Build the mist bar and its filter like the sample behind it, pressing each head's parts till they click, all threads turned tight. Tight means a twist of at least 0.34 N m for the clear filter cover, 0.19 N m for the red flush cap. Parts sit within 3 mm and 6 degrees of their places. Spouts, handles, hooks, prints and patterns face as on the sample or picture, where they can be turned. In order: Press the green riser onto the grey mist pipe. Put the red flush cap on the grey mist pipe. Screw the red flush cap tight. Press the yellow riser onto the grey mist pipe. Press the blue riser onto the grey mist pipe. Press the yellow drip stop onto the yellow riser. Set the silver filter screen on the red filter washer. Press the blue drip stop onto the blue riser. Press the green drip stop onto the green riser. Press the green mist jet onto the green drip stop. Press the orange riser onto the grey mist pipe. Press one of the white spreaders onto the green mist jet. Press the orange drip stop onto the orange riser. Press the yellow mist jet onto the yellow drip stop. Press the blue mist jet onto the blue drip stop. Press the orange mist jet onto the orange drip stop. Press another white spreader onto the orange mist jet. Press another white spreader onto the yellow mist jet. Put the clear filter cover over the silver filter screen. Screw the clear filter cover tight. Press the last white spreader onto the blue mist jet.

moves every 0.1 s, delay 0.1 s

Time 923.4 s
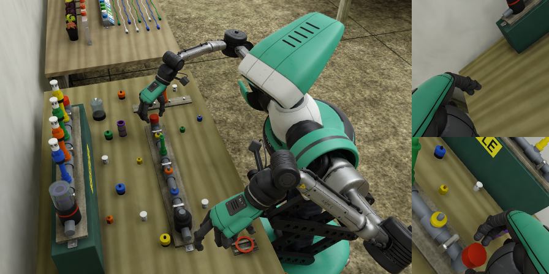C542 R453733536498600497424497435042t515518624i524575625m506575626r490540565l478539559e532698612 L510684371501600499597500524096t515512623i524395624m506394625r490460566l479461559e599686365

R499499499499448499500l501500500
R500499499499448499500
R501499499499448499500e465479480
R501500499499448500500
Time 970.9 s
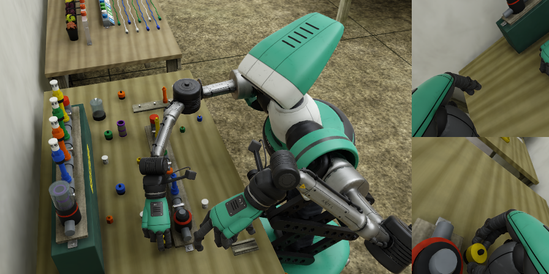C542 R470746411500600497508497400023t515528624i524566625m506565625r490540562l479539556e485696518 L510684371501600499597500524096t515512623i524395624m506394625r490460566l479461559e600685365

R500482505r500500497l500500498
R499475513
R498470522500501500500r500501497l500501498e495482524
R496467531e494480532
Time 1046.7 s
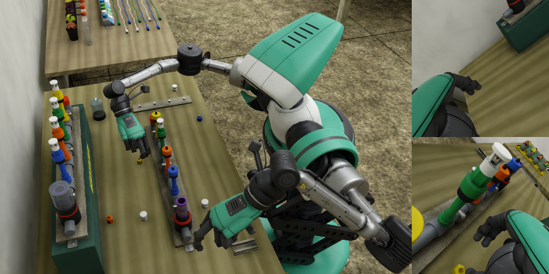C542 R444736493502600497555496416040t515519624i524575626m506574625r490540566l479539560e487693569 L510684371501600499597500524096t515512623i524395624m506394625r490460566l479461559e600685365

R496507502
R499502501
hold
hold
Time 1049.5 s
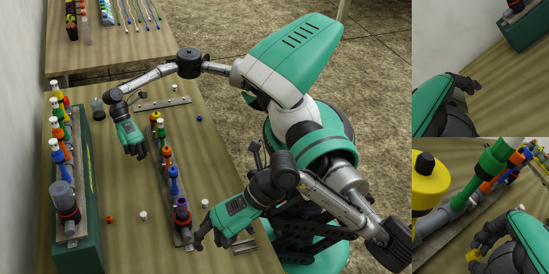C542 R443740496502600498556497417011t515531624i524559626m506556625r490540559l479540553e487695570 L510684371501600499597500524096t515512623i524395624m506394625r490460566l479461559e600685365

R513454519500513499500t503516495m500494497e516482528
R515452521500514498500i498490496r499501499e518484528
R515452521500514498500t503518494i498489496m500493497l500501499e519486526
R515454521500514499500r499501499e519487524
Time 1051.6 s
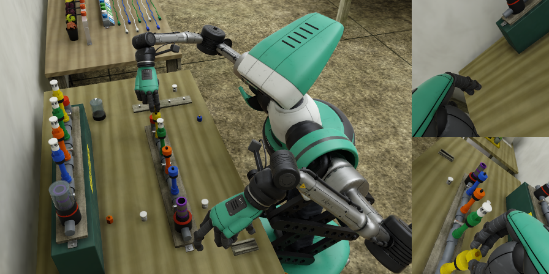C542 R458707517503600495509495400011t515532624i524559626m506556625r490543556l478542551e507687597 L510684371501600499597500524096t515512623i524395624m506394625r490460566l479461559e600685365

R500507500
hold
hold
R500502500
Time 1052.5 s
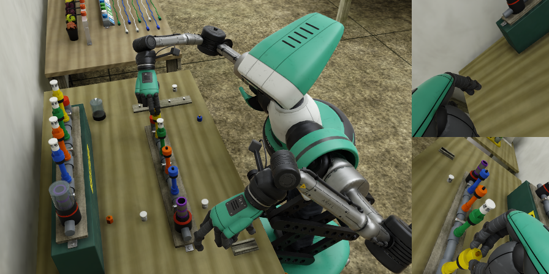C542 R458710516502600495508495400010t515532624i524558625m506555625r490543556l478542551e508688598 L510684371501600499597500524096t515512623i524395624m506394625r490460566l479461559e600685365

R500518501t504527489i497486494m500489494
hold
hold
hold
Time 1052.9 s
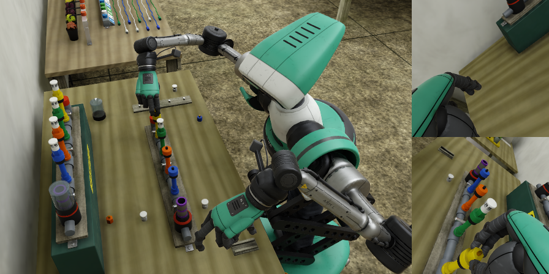C542 R458711516501600494508494401009t514532623i523558625m506555624r490543556l478542551e508688598 L510684371500600499597500524096t515512623i524395624m506394625r490460566l479461559e600685365

hold
R500509501e501498501
R500502501
R500498500
R500496500
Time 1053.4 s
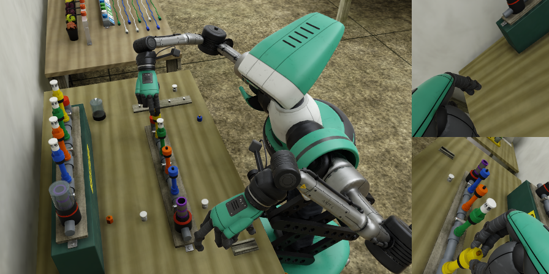C542 R458710517502600495508495400009t514533623i523559625m506555624r490543556l478542551e508687598 L510684371501600499597500524096t515512623i524395624m506394625r490460566l479461559e600685365

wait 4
Rt503520493i498488496m500491495
R501499500t501507498i499496499m500497499
Rt500499500i500501500m500501500
R501497500t500499500i500501500
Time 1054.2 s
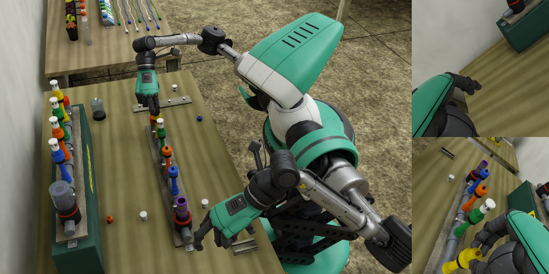C542 R458710517503600495509495400010t515532624i524559626m506556625r490543556l478542551e508687598 L510684371501600499597500524096t515512623i524395624m506394625r490460566l479461559e600685365

R501490500t500499500i500502500m500502500
R502483501t500498500i500502500m500502500
R508481507t500495500i500505500m500507500r500499501l500499501
R514484514t500490500i500511500m500514500r500499502
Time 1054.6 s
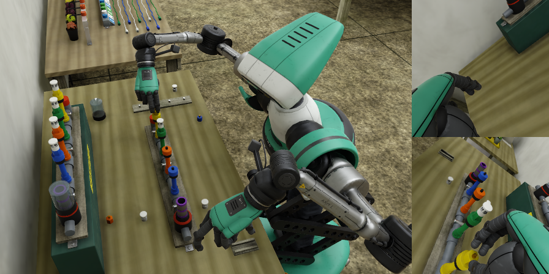C542 R458706517503600495509495400015t514530624i524562626m506558625r490543556l478542551e508686597 L510684371501600499597500524096t515512623i524395624m506394625r490460566l479461559e600685365

R521497522500500501500t501492500r500498506l500499504
R527512527r500499504l500499504
R529524529m500503500r500497505l501499506
R529528528501499500500r500498504
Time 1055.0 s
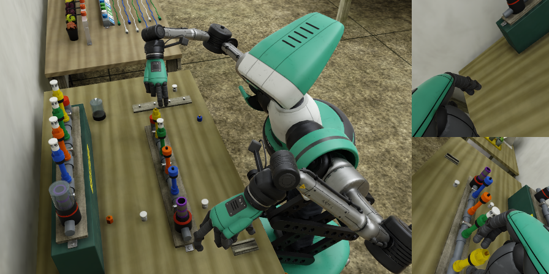C542 R466705525501600495508495400035t515522624i524572626m506572625r490541560l478540554e516689604 L510684371501600499597500524096t515512623i524395624m506394625r490460566l479461559e600685365

R528531527l500500503
R528532527501500500500l500500502
R528533528r500501501
R528532528r500501501e545518512
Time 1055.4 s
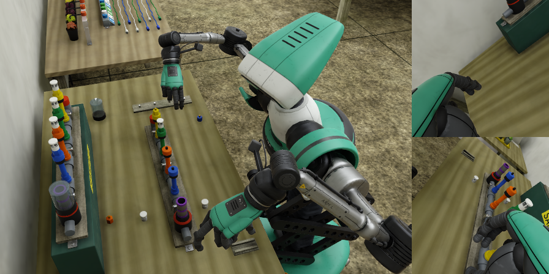C542 R479717536501600496509496400037t515521624i524573626m506572625r490539564l478540558e533696612 L510684371501600499597500524096t515512623i524395624m506394625r490460566l479461559e600685365

R526532526r500501501e543518508
R524531524501500500500r500501501e540517504
R520527520
R517523516
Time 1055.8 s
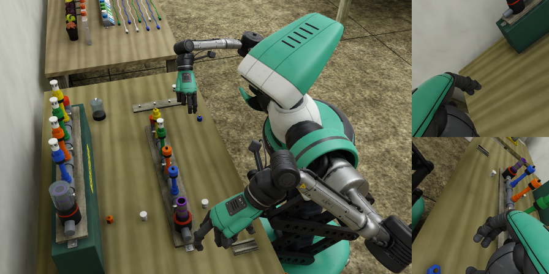C542 R490731547501600496509496400037t515521624i524573626m506572625r490540565l478539559e551704615 L510684371501600499597500524096t515512623i524395624m506394625r490460566l479461559e600685365

R512518512
R508512508
R504506504
hold
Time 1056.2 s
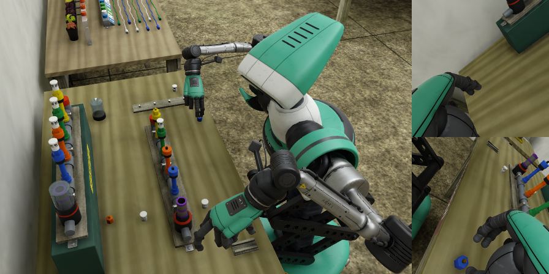C542 R495738552501600497509496400037t515521624i524573626m506572625r490540566l478539559e562706615 L510684371501600499597500524096t515512623i524395624m506394625r490460566l479461559e600685365

hold
hold
R500509501t500504501i500494500m500495500
R500518501
R500520501t500504500i500494499m500495500
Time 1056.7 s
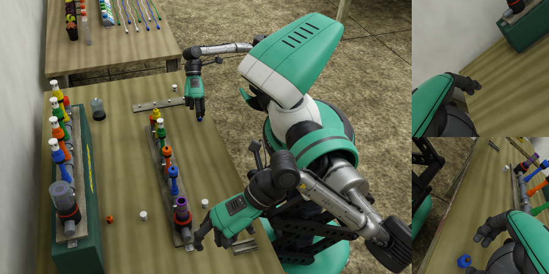C542 R496741552501600497509497400033t515522624i524570626m506570625r490540566l478539559e563706615 L510684371501600499597500524096t515512623i524395624m506394625r490460566l479461559e600685365

R500516500t500505500i500494500m500495500
R500509500t500505500i500494500m500495500
Rm500495500
Rt500505500i500494500m500495500
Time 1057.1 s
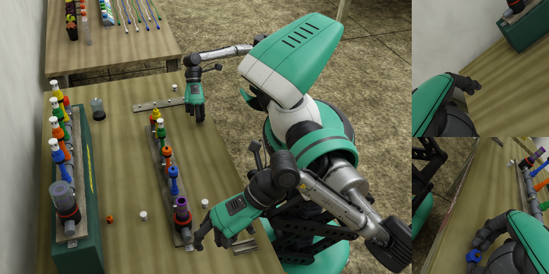C542 R496747552501600497509497400022t515527625i524564626m506565625r490540566l478539559e563706615 L510684371501600499597500524096t515512623i524395624m506394625r490460566l479461559e600685365

Rt500505500i500494500m500495500
Rt500506500i500494500m500495500
Rt500500499i500499499m500495500
Rt500500499m500495500
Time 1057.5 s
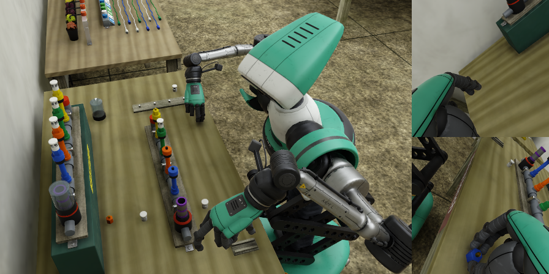C542 R496747552501600497509497400014t515530625i524559626m506559625r490540566l478539559e563706615 L510684371501600499597500524096t515512623i524395624m506394625r490460566l479461559e600685365

Rt501508498i499494498m500498499
Rt501516496i499491498m500497498r500500498l501500498
Rt502519495i498490498m500496497r500500497
Rl501500497
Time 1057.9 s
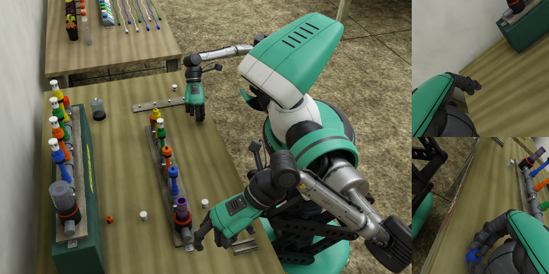C542 R496747552501600497509497400012t514531625i525558626m506557625r490541565l479539559e563706615 L510684371501600499597500524096t515512623i524395624m506394625r490460566l479461559e600685365

Rm500494497r500500497
R500498500i498490496r500500497l500500498
R500491498l500500498
R499482494r500500497l500500498e494503501
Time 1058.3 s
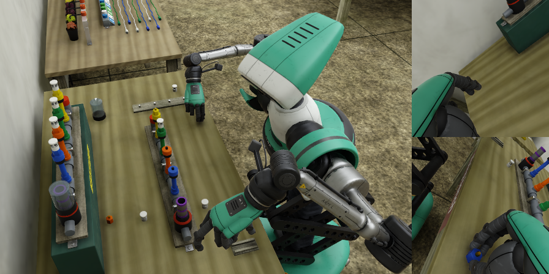C542 R496746552501600497509497400011t513532624i524558626m507557625r490540561l479540556e563706615 L510684371501600499597500524096t515512623i524395624m506394625r490460566l479461559e600685365

R497475483
R495472472t504516496r500501497l500501498
R493472462
R492472455
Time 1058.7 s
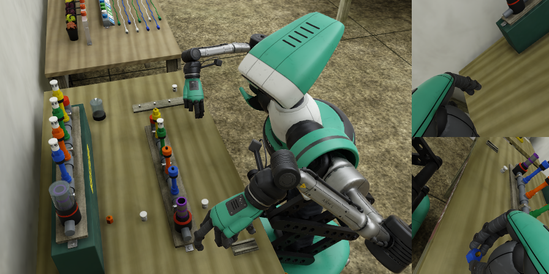C542 R495738546501600497509497400011t513532625i525558626m507557625r491540559l479540554e557705615 L510684371501600499597500524096t515512623i524395624m506394625r490460566l479461559e600685365

R491472452499500501500t505517495i497490497m499494497r499501498l500501498
R492472451t505519494i497489496m499493497
R492472451t505521493i497488496m499492496
R491473451499500500500i497487495r500502499
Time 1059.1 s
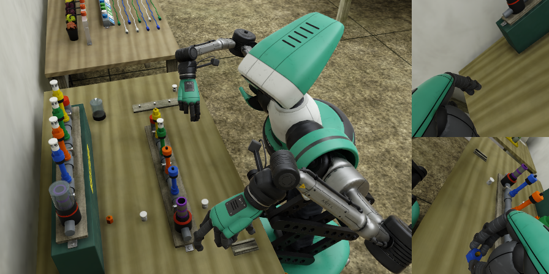C542 R490725524500600497509497400011t514532625i524559626m506557625r490542556l478541551e532696612 L510684371501600499597500524096t515512623i524395624m506394625r490460566l479461559e600685365

R491473451
R491473451i497486495
R492475451499500500500e459475469 Le499500500
R491477450498500500500
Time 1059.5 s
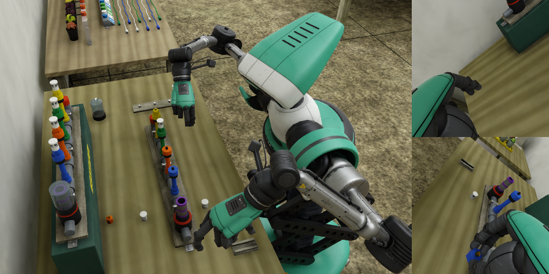C542 R487715507501600497509497400010t514532625i524558626m506557625r490543556l478541551e516690604 L510684371501600499597500524096t515512623i524395624m506394625r490460566l479461559e600685365

R491480449
R491484447
R491486447e472478456
R490486447
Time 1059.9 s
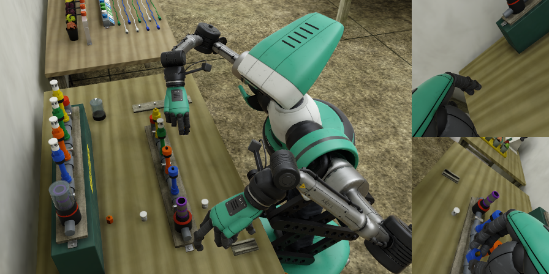C542 R483706485501600496509496401010t514532625i524558626m506557625r490543556l478541551e500680588 L510684371501600499597500524096t515512623i524395624m506394625r490460566l479461559e600685365

R490485448
R490487450
R491490455e489488459
R492495463e493491466
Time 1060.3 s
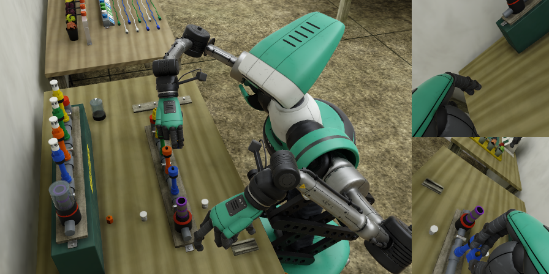C542 R478700463501600496509496401010t514532625i524558626m506557625r490543556l478541551e491673568 L510684371501600499597500524096t515512623i524395624m506394625r490460566l479461559e600686365

R494501475e496495477
R496505484
R498505493t505518494i498488496m500494498
R499502498499500500500t505516495i498489496m500496498
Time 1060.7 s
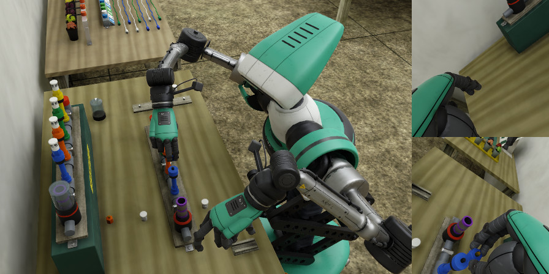C542 R476701450501600496509496401010t514532625i524558626m506557625r490543556l478541551e488670556 L510684371501600499597500524096t515512623i524395624m506394625r490460566l479461559e600685365

hold
hold
R499506501501500498500
R498512501502500495500
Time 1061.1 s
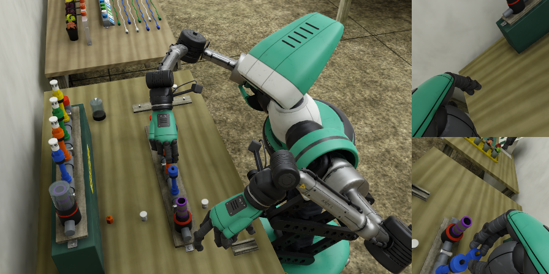C542 R476701450501600495509495401011t515532625i525559626m507557625r490543556l478541551e488670556 L510684371501600499597500524096t515512623i524395624m506394625r490460566l479461559e600685365

R499515501
R500514501
R500510500
R500508500
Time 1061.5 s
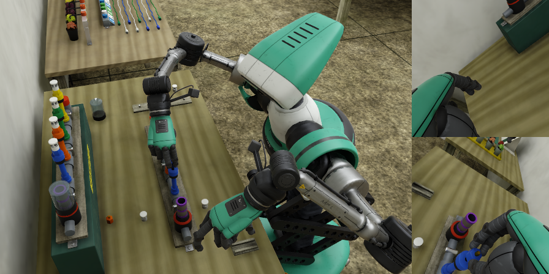C542 R475706451505600497509496400011t515532625i525559626m507557625r490543556l478541551e487673556 L510684371501600499597500524096t515512623i524395624m506394625r490460566l479461559e600686365

R500507500
R500507500
R500504500
hold
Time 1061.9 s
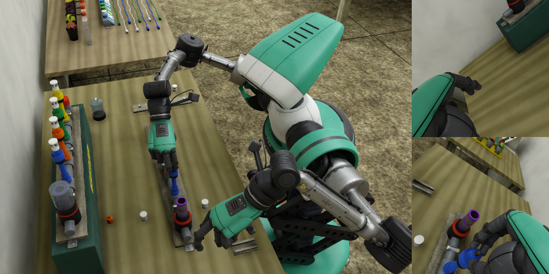C542 R475709450505600497509496400011t515532625i525559626m506557625r490543556l478541551e486675556 L510684371501600499597500524096t515512623i524395624m506394625r490460566l479461559e600685365

Rt504517495i497488496m499495498
Rt504519493i497487495m499494497
R500503500t505524491i496484494m499492496
R500507500t505529488i496481492m500490495
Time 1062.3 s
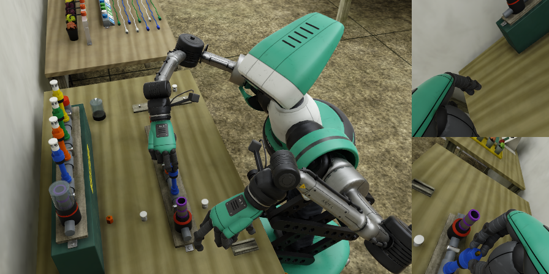C542 R475710450505600497509496400010t515533625i525559626m506556624r490543556l478541551e486675556 L510684371501600499597500524096t515512623i524395624m506394625r490460566l479461559e600685365

R500512501t505529488
R500516501
R501518500t505529488i494481492e499503501
R500518500502500499500t503529488i494483494m499489495
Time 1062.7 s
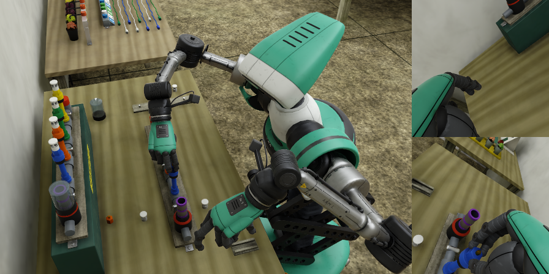C542 R475711450504600495508495401009t515533624i526558626m507556624r490543556l478541551e486675557 L510683371500600499597500524096t515512623i524395624m506394625r490460566l479461559e600685365

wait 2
R501516501
hold
R500515500
R500508500
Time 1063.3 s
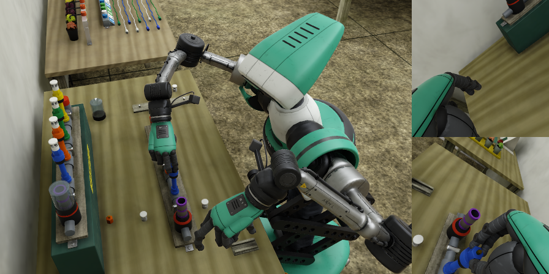C542 R475711450505600495508495400009t514534624i525559627m506556624r490543556l478541551e486675557 L510684371500600499597500524096t515512623i524395624m506394625r490460566l479461559e600686365

R501502501
R501498500
R501496500
R501496500
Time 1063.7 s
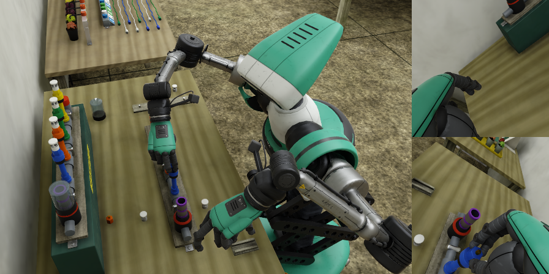C542 R475710451506600497508497400009t515534624i525559627m506556625r490543556l478541551e486675556 L510684371501600499597500524096t515512623i524395624m506394625r490460566l479461559e600685365

hold
hold
R501498500t503522492i497486494m499491495 L494501505500497500500t500497501i500506501m500503500
R501500500t501508498i499495499m500497499 L486504511500495501500t500492501i500511501m500508500
R501499501t500499500i500501500m500501500 L477506517500492501500t500488501i500514501m500512500
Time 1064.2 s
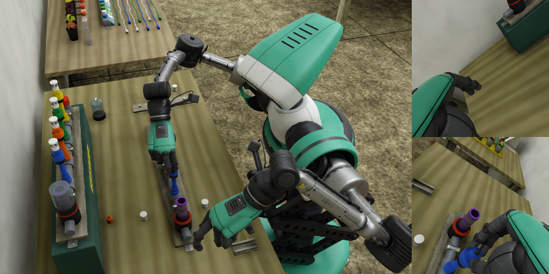C542 R475710450505600497508497400009t515534624i525559627m506556625r490543556l478541551e486675556 L509684371501600500597500526096t515512623i524396625m506394625r490460566l479461559e601683366

R501497501i499502500m500502500 L471508522501489502500t500488501i500512500m500512500
R501489501t500499500i499502500m500502500 L464511526501487502500t500488500i500511500m500512500
R501481503t500498500i499502500m500502500 L459512530501486503500t500488500i500511500m500512500
R500477512500502500500t500495500i500506500m500505500r500499501l500499501e506489509 L457513532501485503500t500489500i500511500m500512500
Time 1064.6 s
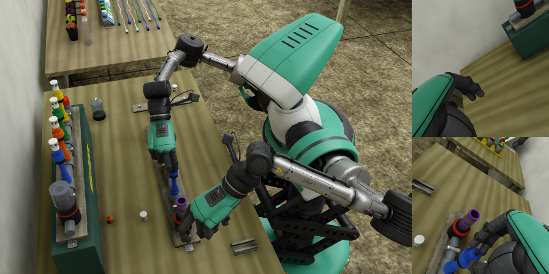C542 R475707451505600497509497400014t514531625i525562627m506559625r490543556l478541551e487674556 L495688381499600500591501542069t515496625i524414626m506410625r490460566l479461559e596661374

R498479524500505500500t501490500i499510499m500511500r500499502l501498503 L457513533501484503500t500488500i500511500m500512500
R497483538500508500500t501490499i499511498m500512500r500498506l501498505 L456513533501484503500t500489500i500505500m500511500e454464526
R497490549500509500500t501494500i499507499m500509500r500499504 L456514533501484503500i500505500m500505500e447481519
R496491553500510501500i500503499r500498506 L456514533501485503500t500498500m500504500e443493514
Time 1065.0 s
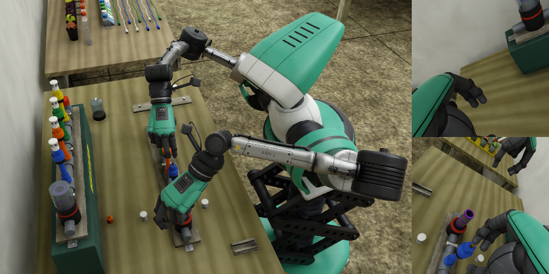C542 R475700460505600497502496400031t515523625i524570626m506568625r490542558l479540554e490671564 L480692393496600500581503559045t515484625i524425626m506423625r490460566l479461559e583647382

R497491553501510501500r500499505l500500502 L457514532500485503500i500502500m500501500e442499514
R498491553501510500500 L458513531500485503500t500494499i500504499m500505499r500500499e441504516
R498492551501510500500l500500502 L460513531500485503500t500498500i500501500m501501500r500499500e440518511
R498495539500507500500r500500501l500500502 L470511524500489502500t500495499i500502499m500502499r500500499e451527502
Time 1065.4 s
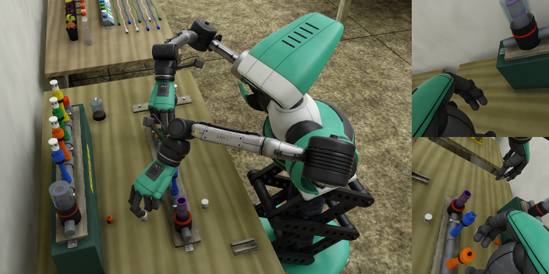C542 R474696482503600496488496401037t515521625i524573625m506572625r490540565l479539557e499674583 L461698406493600499565505575039t515481625i524428625m506427625r490460566l479461559e559646389

R498497525501505500500 L480508515500493502500t500501500i500498500m500499500r500499500e465530495
R499498516501503500500l500500502 L486504508500495502500r499500500e474530493
R500498515501503500500 L488504510500496501500r500500501e468543492
R500498517500503500500 L489505509500496500500e466555492
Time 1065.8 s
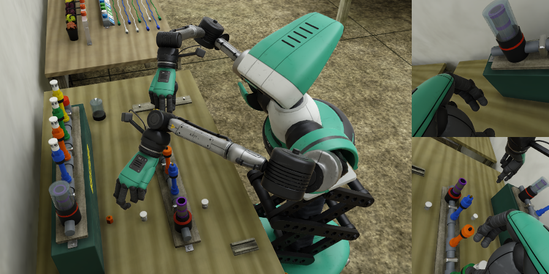C542 R473695494502600496479496402037t515521625i524573625m506572625r490540566l478539559e506677592 L451701414490600497555507583035t515478624i524428625m506428625r490460566l479461559e542657390

R499498517500503500500i500499500 L493504503501496500500e479541494
R499499514 Le493518497
R500498507500501500500
hold
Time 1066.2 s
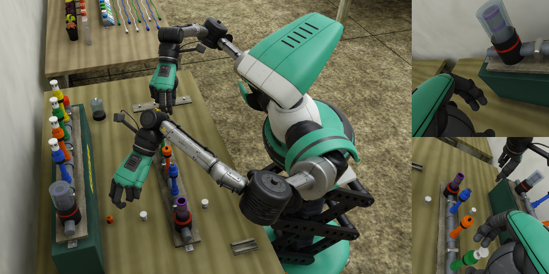C542 R473694501502600496475496403037t515521625i524573625m506572625r490540566l478539560e509679596 L448703416490600498551507586036t515478624i524427625m506428625r490460567l479461559e532673388

hold
hold
hold
hold
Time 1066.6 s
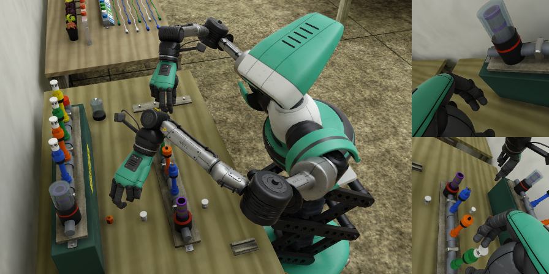C542 R473694502502600496475496403036t515521625i524572625m506572625r490540566l478539560e509679597 L448703416490600498551507586036t515478624i524427625m506428625r490460567l479461559e532673388

L501499499 B500500499
L502499496 B500500497
L504500494500499500500 B500500494
L506500492500498500500 B500500492
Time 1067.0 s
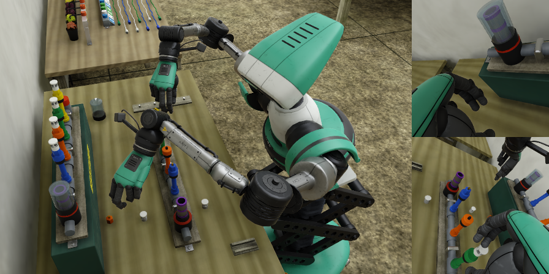C542 R473694502502600496474496403036t515521625i524572625m506572625r490540566l478539560e510679597 L448702416490600498552507585036t515478624i524427625m506428625r490460567l479461559e532672387

L507500489500497500500 B500500489
L508499487500497500500 B500500487
L509499485500497500500 B500500485
L510499483500497500500 B500500483
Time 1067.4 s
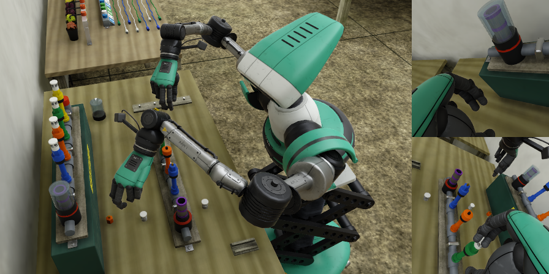C542 R473694506502600496471496404036t515521625i524572625m506572625r490540566l478539560e513679599 L448702416490599498551507586036t515478624i524427625m506428625r490460567l479461559e532673386

L511500481500496500500 B500500481
L512500480500496500500e511505488 B500500480
L513499479500496500500e512506487 B500500479
L514499477500495500500 B500500477
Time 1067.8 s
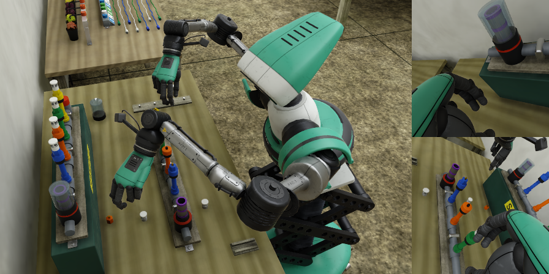C542 R474694513502600495466496406036t515521625i524572625m506572625r490540566l478539560e519679603 L449703416490599498551507586036t515478624i524427625m506428625r490460567l479461559e531674385

L514499476499495500500 B500500476
L514500476499495500500 B500500476
L515500476500495500500 B500500476
L515500476500495500500 B500500476
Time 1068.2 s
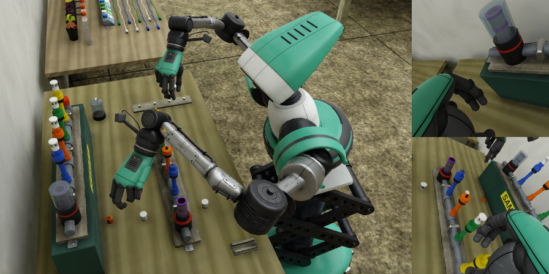C542 R476694521502600495459496409036t515521625i524572625m506572625r490540566l478539560e526679608 L448702415490599497551508586036t515478624i524427625m506428625r490460567l479461559e529675383

L514499476500495499500 B500500476
L514499476500495499500 B500500476
L514500477500495500500 B500500476
L514500478500496500500e513509488 B500500478
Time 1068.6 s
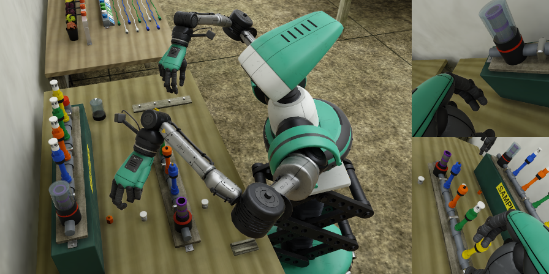C542 R478694529501600495453496412036t515521625i524572625m506572625r490540566l478539560e534679613 L449702415490599498551507586036t515478624i524427625m506428625r490460567l479461559e528676382

L512499479500496500500 B500500479
L511499481500496500500 B500500481
L511500482499496500500 B500500482
L510500484499497500500 B500500484
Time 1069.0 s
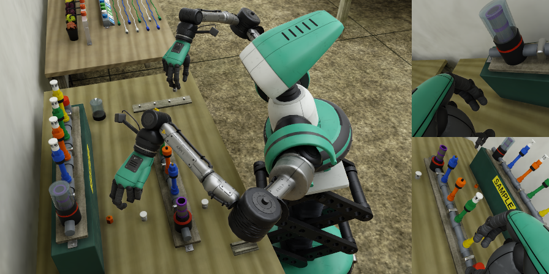C542 R480694536501600495447496415036t515521625i524572625m506572625r490540566l478539560e543679617 L449702415490599497551507586036t515478624i524427625m506428625r490460567l479461559e526680381

L508500487500497499500 B500500486
L507499489 B500500488
L505499491500498500500 B500500491
L504499493 B500500493
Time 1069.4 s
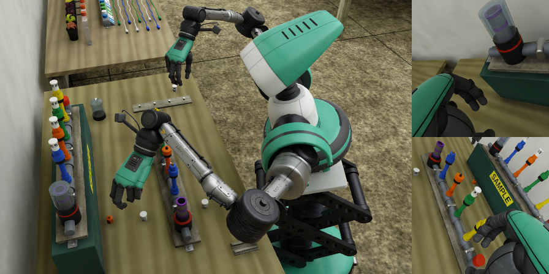C542 R482694540501600495444496417036t515521625i524572625m506572625r490540566l478539560e547679618 L449702415490600498551507586036t515478624i524427625m506428625r490460567l479461559e525680381

L503500496500499500500 B500500496
L501500498
L500500499
hold
